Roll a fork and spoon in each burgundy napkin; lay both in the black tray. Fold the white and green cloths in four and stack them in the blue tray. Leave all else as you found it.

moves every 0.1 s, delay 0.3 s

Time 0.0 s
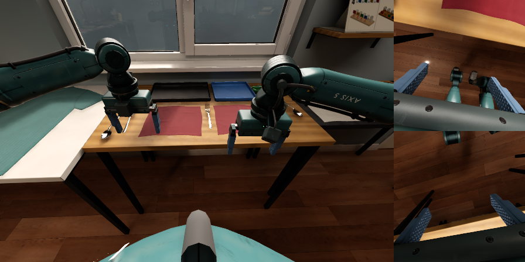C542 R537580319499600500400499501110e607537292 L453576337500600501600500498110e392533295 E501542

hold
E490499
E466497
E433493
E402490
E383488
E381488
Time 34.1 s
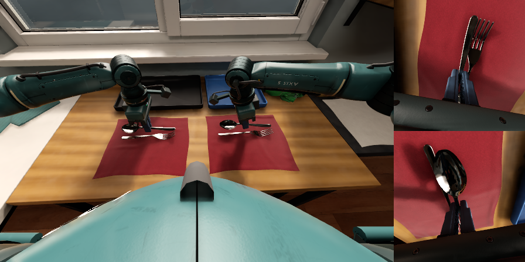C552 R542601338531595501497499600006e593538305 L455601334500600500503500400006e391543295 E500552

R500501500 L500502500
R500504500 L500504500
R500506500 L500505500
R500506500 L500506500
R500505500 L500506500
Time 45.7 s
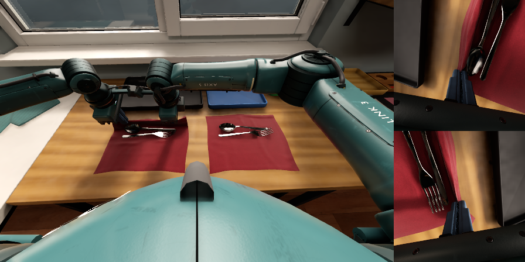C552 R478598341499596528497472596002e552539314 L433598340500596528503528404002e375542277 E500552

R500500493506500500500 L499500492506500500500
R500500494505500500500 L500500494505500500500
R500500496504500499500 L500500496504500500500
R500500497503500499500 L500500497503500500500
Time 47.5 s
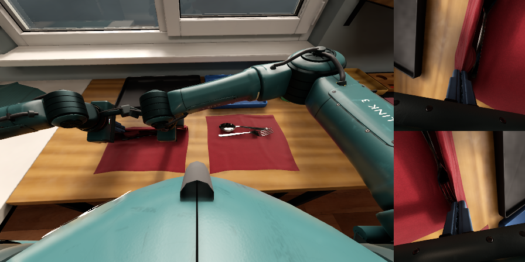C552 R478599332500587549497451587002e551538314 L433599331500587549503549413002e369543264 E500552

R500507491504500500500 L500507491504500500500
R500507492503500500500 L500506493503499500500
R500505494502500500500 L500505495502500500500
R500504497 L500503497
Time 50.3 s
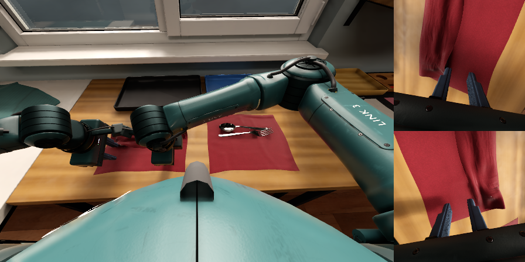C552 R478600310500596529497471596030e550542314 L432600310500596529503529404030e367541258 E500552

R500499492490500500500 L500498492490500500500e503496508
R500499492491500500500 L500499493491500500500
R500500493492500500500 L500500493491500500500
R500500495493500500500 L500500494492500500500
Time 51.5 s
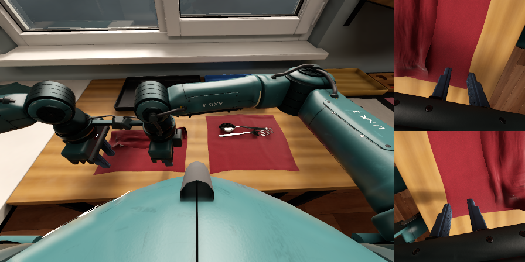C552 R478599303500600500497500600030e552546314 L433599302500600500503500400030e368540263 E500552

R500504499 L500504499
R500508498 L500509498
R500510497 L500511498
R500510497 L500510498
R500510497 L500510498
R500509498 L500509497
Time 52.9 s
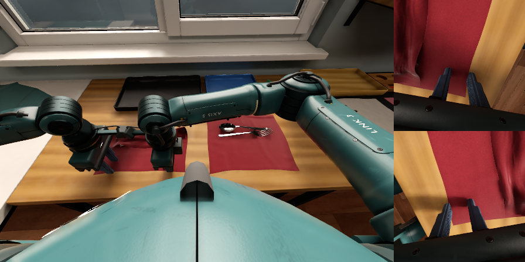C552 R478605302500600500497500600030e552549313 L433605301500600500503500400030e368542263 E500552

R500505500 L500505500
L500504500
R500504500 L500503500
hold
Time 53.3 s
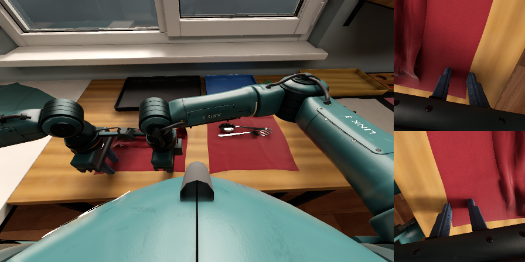C552 R478606302500600500497500600029e552550313 L432607301500600500503500400030e368543263 E500552

R500503500
L500502500
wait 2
R500502500500500500492 L500502500500500500492
hold
R500503500 L500502500499500500492
R500503500500500500492 L500503500499500500492
L499503500500500500492
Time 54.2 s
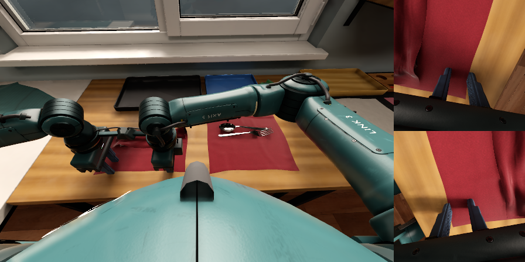C552 R478606302500600500497500600024e552550313 L433607301500600501503501400022e368543263 E500552

R500503500500500500494 L499502499500500500494
L499502499499500500496
R500503500500500499497 L500503500499500500497
hold
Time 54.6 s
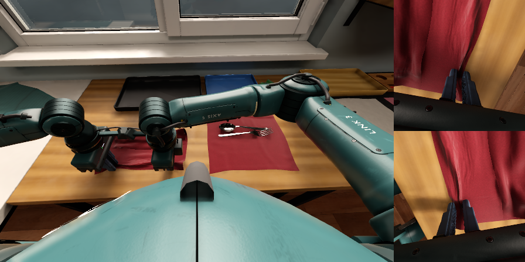C552 R478606302499600500497500600010e552550313 L433607301500600501503501400007e368543263 E500552

R500503500500500500497
hold
L499502499500500500497
hold
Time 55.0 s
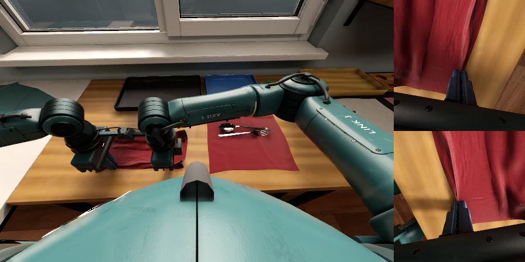C552 R477606302500600500497500600002e552550313 L433607301500600500503500400002e368543263 E500552

hold
L500503500
hold
hold
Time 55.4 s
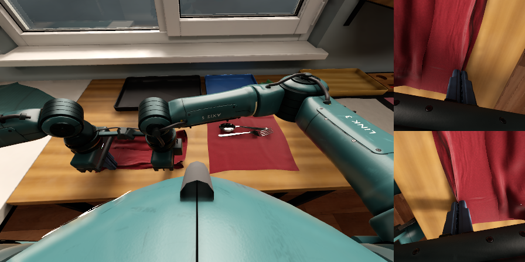C552 R477606302500600501497499600002e552550313 L433607301500600500503500400002e368543263 E500552

hold
hold
L499502500
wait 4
R501501501 L500501500
R501499501 L500499501
R500496502 L500495501
R500492503 L499492502
R500490503 L499490503
R501489504 L500489504
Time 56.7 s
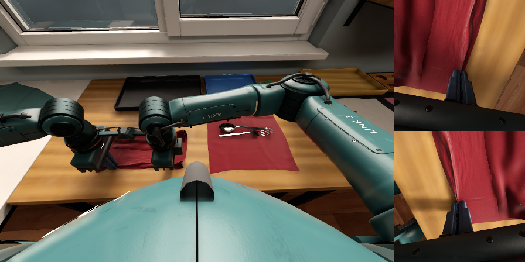C552 R478606302500600500497500600002e552549313 L433606301500600500503500400002e369542263 E500552

R501489506499501500500 L500488506499500500500
R500489508498501500500 L500488508498500500500
R500490510497500500500 L500490509497500500500
R500491511497500499500 L500491511497500500500
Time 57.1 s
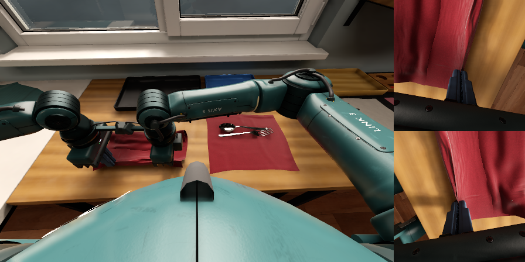C552 R478601304500600500497500600002e553547314 L433602303500600500503500400002e369541264 E500552

R500491511497500499500 L500491511497500501500
R500492511497500500500 L500492511497500501500
R501495512496500500500 L500494512497500500500
R500497513496500500500 L500497514496500500500
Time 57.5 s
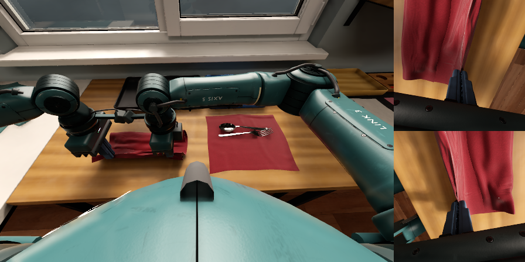C552 R478597308500600496498504600002e553545314 L433597307500600495503495400002e370541268 E500552

R500499514496500500500 L499499514496500500500
R500500514496500500500 L500499514496500500500
R500500514496500500500 L500499514496500500500
R500500514496500500500 L500500514496500500500
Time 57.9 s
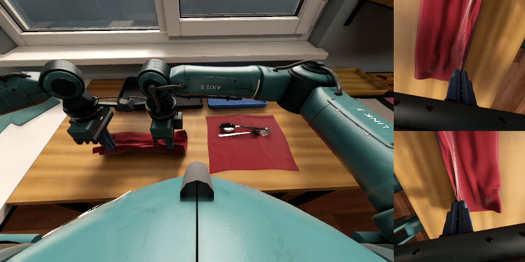C552 R478594314500599490498510599002e553544314 L433595313500599490503490401002e373541273 E500552

R500501513496500500500 L500502514496500500500
R500502513496500500500 L499503514496500500500
R500504513496500500500 L499504513496500501500
R500505513496500500500 L500504513496500501500
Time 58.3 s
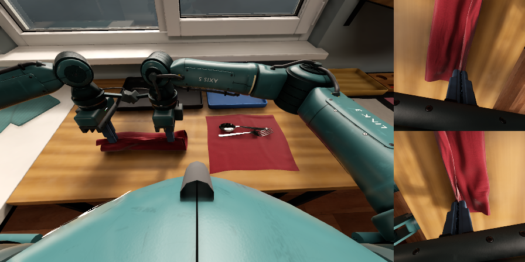C552 R478594320500599484498516599002e551545314 L433594319500599483503483401002e376541279 E500552

R501504513496500500500 L500504513496500500500
R501504511497500500500 L500504512497500500500
R500503509498500500500 L500504509498500500500
R500503508498500500500 L500503508498500500500
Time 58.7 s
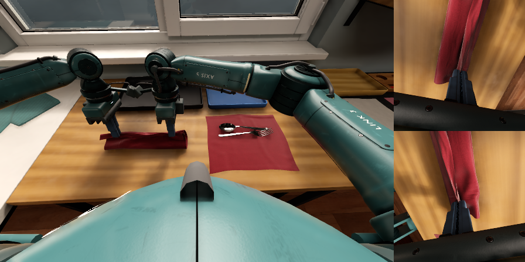C552 R478596326500597477498523597002e548546313 L433596325500597477503477403002e380543284 E500552

R500502507498500500500 L500502506498500500500e505498506
R500502505 L500501504e503497504
hold
L499501501
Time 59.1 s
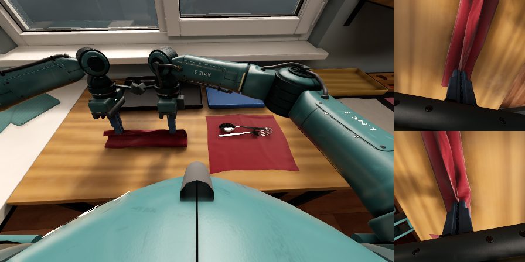C552 R478597330499596473497527596002e546546313 L433598329500596473503473404002e383543287 E500552

hold
L500500500
hold
R501501502499500499500 L500500501499500500500
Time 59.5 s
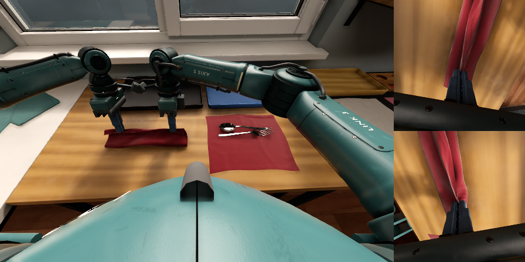C552 R478598330499596473497527596002e546546313 L433598330500596473503473404002e383542288 E500552

R500501504 L500501504
R500502506498500500500 L500503506498500500500
R500503508498500500500 L500503508498500500500
R500503508498500500500 L500503509498500501500
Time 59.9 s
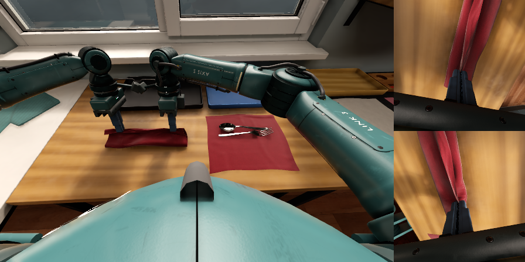C552 R478598331500596472498528596002e545546313 L433598330500596472503472404002e384543288 E500552

R500503508498500500500 L500504509498500501500
R501504508498500500500 L500504508498500500500
R500505508498500500500 L500504508498500500500
R500506507 L499505507
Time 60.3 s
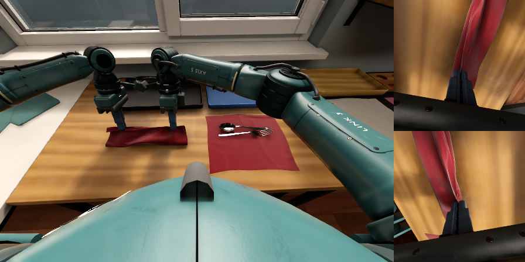C552 R478599335500595469498531595002e542546312 L433599334500595469503469405002e387543292 E500552

R500506507499500500500 L499507507499500500500
R500507507 L500507507499500500500
R500507506 L500507506
R500505505 L500506504
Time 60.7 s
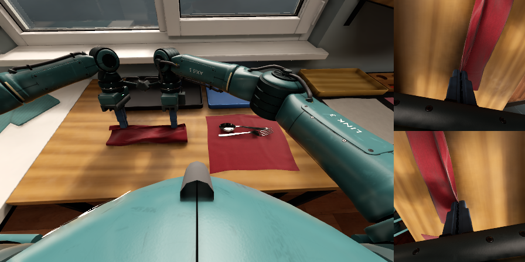C552 R478601338500594467497533594002e538547311 L433601337500594467503467406002e390545294 E500552

R500503503499500500500 L500504503
R500502502
L500500501499500500500
hold
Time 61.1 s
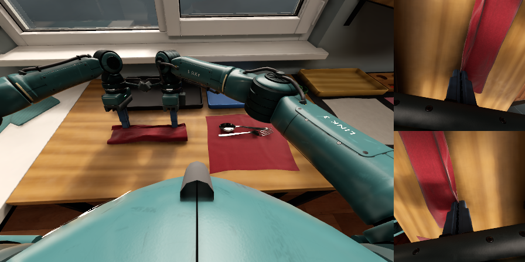C552 R478604340500594466497534594002e535548311 L433604339500594466503466406002e391546295 E500552

L500500500
R500499500500500500522 L500500500500500500522
R500498501501500500500 L500499500501500500500
R500497502502500500500 L500497501502500500500
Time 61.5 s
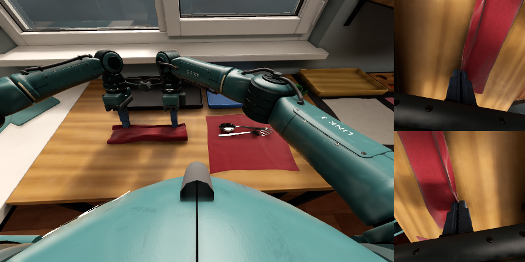C552 R478604340500594466498534594002e535548310 L433604340500594465503465406002e392546296 E500552

R500497502502500500500 L500496502503500500500
R501497501502500500500 L500497502
L500498501501500500500
hold
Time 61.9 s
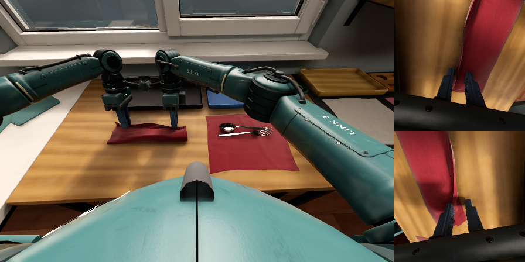C552 R478603341500595468497532595024e535547311 L433603340500595468503468405024e391545295 E500552

R499500500
hold
hold
hold
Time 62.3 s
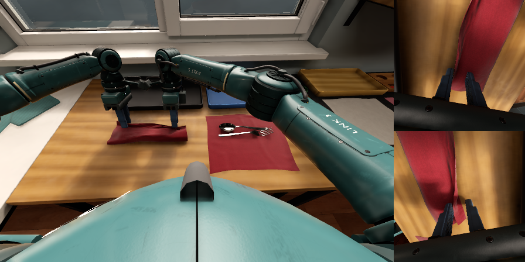C552 R478602341500595469497531595024e536547311 L433602340500595469503469405024e391545295 E500552

R500500503502500500500 L500500503502500500500
R500501506504500500500 L500501506504500500500
R500501510506500500500 L500501509506500500500
R500501512508500500500 L500501512507500500500
R500500513508500500500 L500500513508500500500
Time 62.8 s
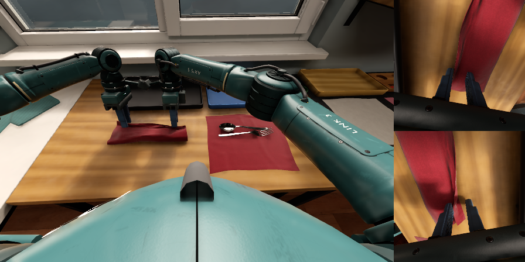C552 R478603342500596472497528596024e536546311 L433603342500596472503472404024e391545295 E500552

R500499513508500500500 L500499513508500500500
R500495510508500500500 L500495510509500500500
R501490506509500500500 L501490506509500500500
R500486504509500500500 L500486504508500500500e493491495
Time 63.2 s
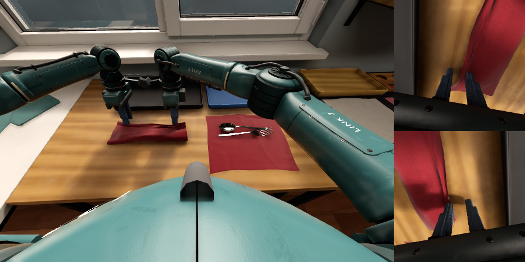C552 R478603348500599483497517599024e537545312 L432603347500599483503483402024e390545294 E500552

R500485503508500500500 L500485503507500500500
R500487502506500500500 L500487502506500500500
R500490502504500500500 L500490501505500500500
R500495501502500500500
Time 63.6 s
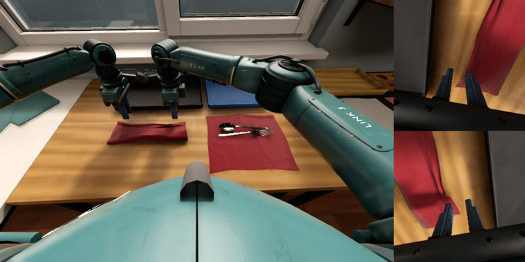C552 R478597350500600496497504600024e542541313 L433597349500600495503495400024e387541292 E500552

L500499500
hold
hold
R500500497500500500540 L501500497500500500540
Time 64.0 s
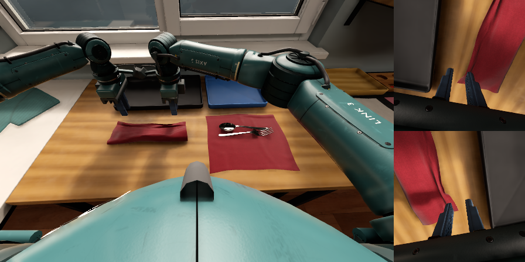C552 R478594350500600500497500600024e543539313 L433594350500600500503500400024e386540291 E500552

R500501494500500500540 L501501494500500500540
R500501490500500500540 L502501490500500500540
R500501486500500500540 L502501487500500500540
R501501484500500500540 L503501484500500500540
R501502483500500500534 L504502483500500500533
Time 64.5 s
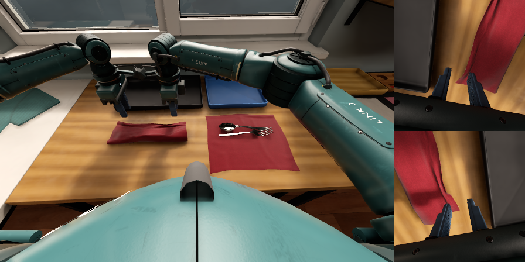C552 R478594349500600500497500600039e545540313 L433594348500600500503500400040e385541290 E500552

R500502483 L504502482
R500502483 L503502482
R500503483 L501503483
R500504483 L501505483
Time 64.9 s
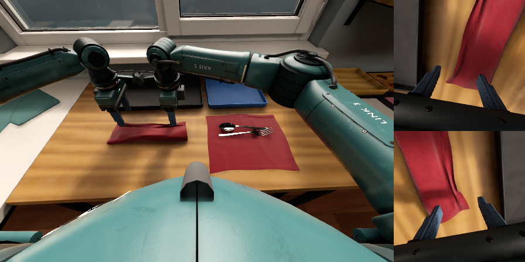C552 R478595342500600501497499600075e548540314 L435595341499600500503500400076e382541286 E500552

R501505484 L500506484
R501507486 L500507485
R500510490 L500511490
R499514495 L500515495
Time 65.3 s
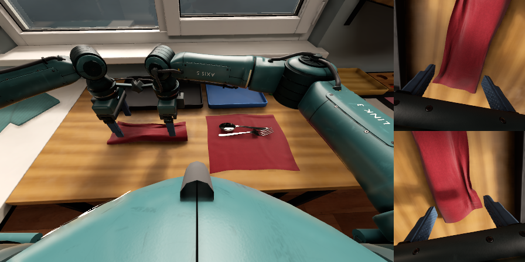C552 R478596334500600501497499600086e551541314 L435597333499600500503500400086e379542282 E500552

R500515498 L500515499
R500514499 L500514500e500500500
R500511500 L500511500e501499501
R500508500 L500507500e500501500
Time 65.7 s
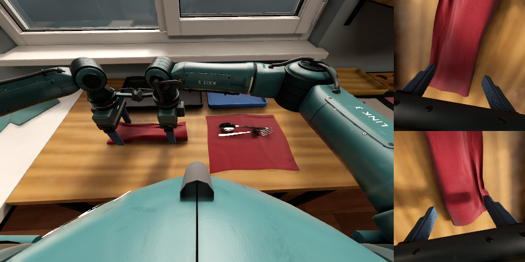C552 R478602330500600500497500600086e551544314 L435602329499600500503500400086e378544281 E500552

L500504500e500502500
hold
hold
R500501501499500500496 L500501501499500499496
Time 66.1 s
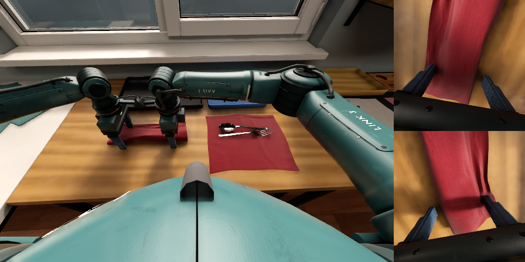C552 R478606330500600501498499600086e551546314 L435606329499600500503500400086e378544281 E500552

R500500502 L500501502
R500500503500500500496 L500501503500500500496
R500500504500500500496 L500500504500500500496
R500500505500500500496 L500500505499500500496
R500500505500500500496 L500500505499500500496
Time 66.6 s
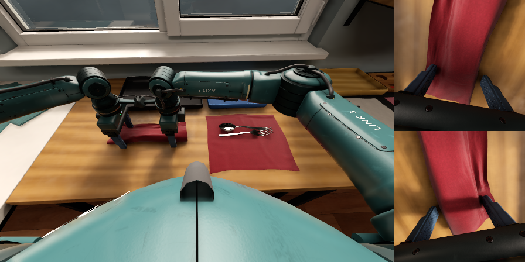C552 R478606331500600500498500600081e551546314 L435606330500600500503500400080e378544281 E500552

R500500505500500500496 L500500505500500500496
R499499504500500500496 L500500505500500500496
R499499504500500500496 L500500504500500500496
R500500503500500500496 L500499502500500500496
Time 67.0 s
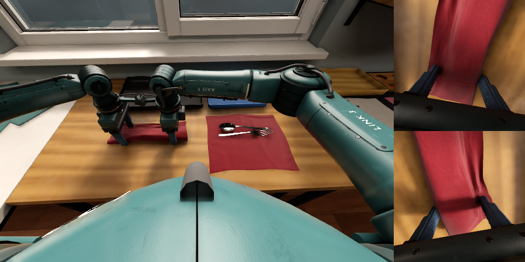C552 R478606333500600500498500600073e551546314 L435606332500600500503500400072e379544282 E500552

R500500501500500500496 L500500501500500500496
R500500500500500500496 L500500501500500500496
R500500500500500500496 L500500500500500500496
R501500500500500500496 L500500500500500500496
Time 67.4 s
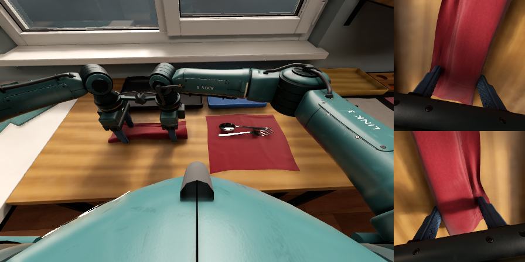C552 R478605334500600500497500600065e550546313 L435606333500600500503500400064e380544283 E500552

R501500500500500500496 L500500500500500500496
R500500500500500500496 L500500500500500500496
R499500500500500500496 L500500500500500500496
R500500500500500500496 L500500500500500500496
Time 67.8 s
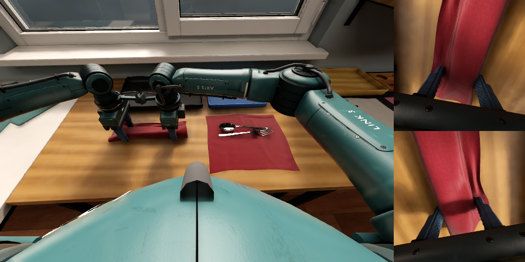C552 R478605334500600500497500600057e550546314 L435606333500600500503500400056e380544283 E500552

R500500500500500500496 L500500500500500500496
R500500500500500500496 L500500500500500500496
R500500500500500500496 L500500500500500500496
R500500500500500500496 L500500500500500500496
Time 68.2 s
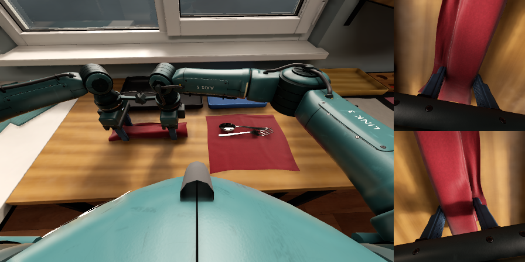C552 R478605334500600500497500600049e550546314 L435606333500600500503500400048e380544283 E500552

R500500500500500500496 L500500500500500500496
R500500500500500500496 L500500500500500500496
R500500500500500500496
R500501500500500500496 L500500500500500500496
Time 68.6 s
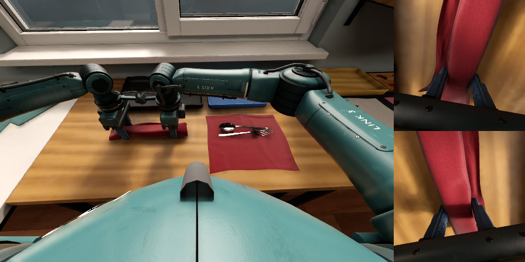C552 R478605334500600500497500600041e550546314 L435606333500600500503500400041e380544283 E500552

R500501500499500500496 L500500500500500500496
R500500500499500500496 L500500500500500500496
R500500500500500500497
L500500500500500500497
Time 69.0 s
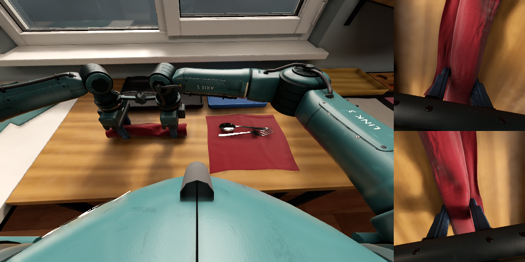C552 R478606334500600500497500600033e550546313 L435606333500600500503500400034e380544283 E500552

R500500500500500500497
hold
hold
hold
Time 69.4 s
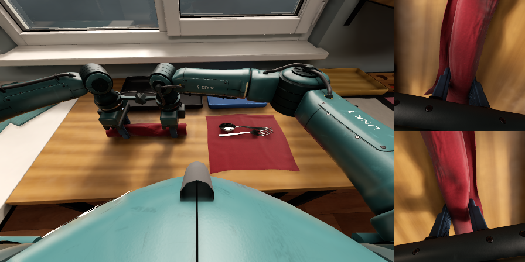C552 R478605334500600500497500600029e550546314 L435606333500600500503500400030e380544283 E500552

hold
L500500500500500500503
R500501500 L500501500
R500503500 L500503500
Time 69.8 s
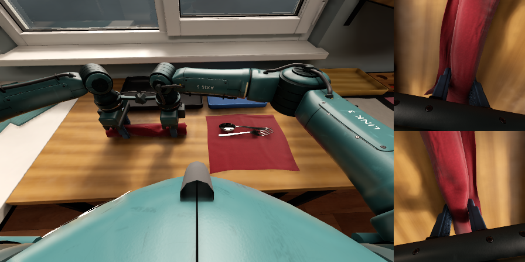C552 R478605334500600500497500600028e550546313 L435606333500600500503500400030e380544283 E500552

R500503500 L500504500500500500497
R500503500500500500503
hold
hold
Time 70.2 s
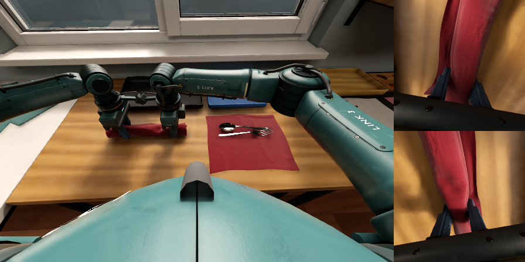C552 R478606334500600500497500600028e550546314 L435606334500600500503500400033e380545283 E500552

R500502501500500500497
hold
hold
L500503500499500500503
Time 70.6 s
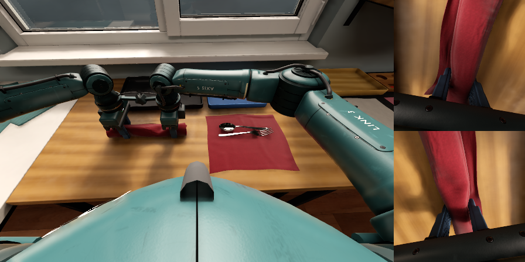C552 R478606334500600500497500600031e550546314 L435606334500600501503501400030e380545283 E500552

hold
hold
L500503500499500500497
R501502500499500500503
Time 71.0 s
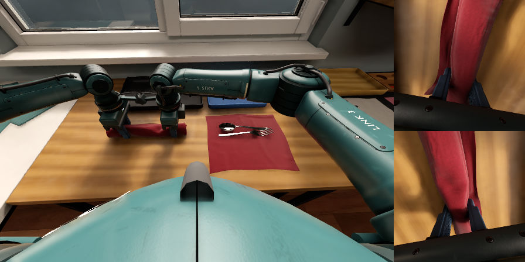C552 R478606335499600501497499600028e550546314 L435606334500600500503500400032e380545283 E500552

L500503500500500500490
hold
R500502500500500499497 L499503499499500500510
hold
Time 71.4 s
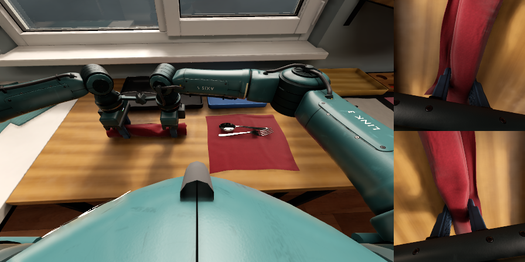C552 R478606335499600500497500600031e550546314 L435606334500600500503500400025e380545283 E500552

hold
R500502501499500500529 L500502501499500500529
R500502504 L500502504
R500502506 L500502506
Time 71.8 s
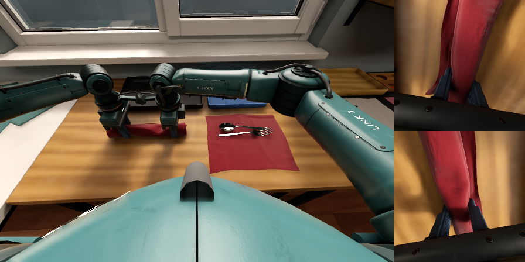C552 R478606335500600501497499600031e550546314 L435606334500600500503500400032e380545283 E500552

R501502507 L500502507
R501502507 L500502507
R500502506 L499502505
R500502504 L499502503
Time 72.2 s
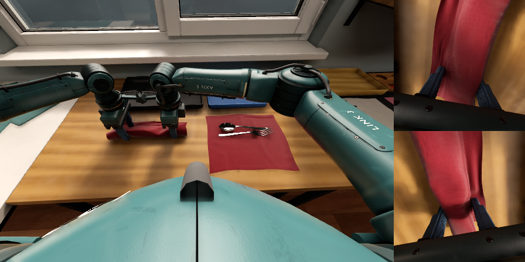C552 R478606336500600500497500600054e549546314 L435606335500600500503500400060e381545285 E500552

L500502502
L500502501
hold
hold
